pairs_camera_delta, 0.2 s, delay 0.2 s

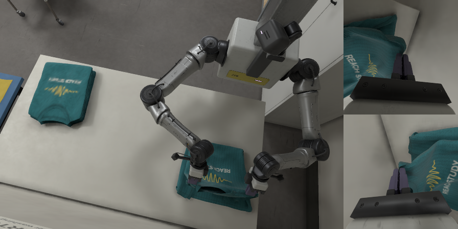R 92 288 938, -16 83 53, 17 -51 84, 2. L 344 337 934, -16 83 54, -11 52 -84, 2. Base. Camera 1138, 3 -34 -94

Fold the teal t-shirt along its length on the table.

R: position x=+7 y=-36 z=+1 rotation rx=-3.2 ry=-1.8 rz=-0.7 grip=-2 | L: position x=+7 y=-33 z=+1 rotation rx=-3.8 ry=+1.0 rz=+1.1 grip=-2 | base forward=+0 left=+0 turn_left=+0.0
